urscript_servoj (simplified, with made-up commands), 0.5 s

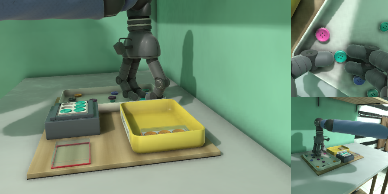R joints 28 3 1 67 -4 -95 -93, 890 -286 16, 0 -3 -100, -8 100 -3, 18, tips 0 -21 159, 15 20 160, -15 19 160. Torso joints 930. Base. Camera 410 -862 219, 62 74 -25, 76 -65 -4
servoj([0.4858, 0.0468, 0.0197, 1.1717, -0.0652, -1.6494, -1.6275])
rq_move(225)
set_thumb([0.000, -0.021, 0.159])
set_index([0.015, 0.020, 0.160])
set_middle([-0.015, 0.019, 0.160])
set_torso([0.930])
set_base([0.000, 0.000, 0.0000])

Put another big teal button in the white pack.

servoj([0.4857, 0.0470, 0.0204, 1.1722, -0.0653, -1.6481, -1.6276])
rq_move(241)
set_thumb([0.000, -0.017, 0.159])
set_index([0.015, 0.015, 0.160])
set_middle([-0.015, 0.015, 0.160])
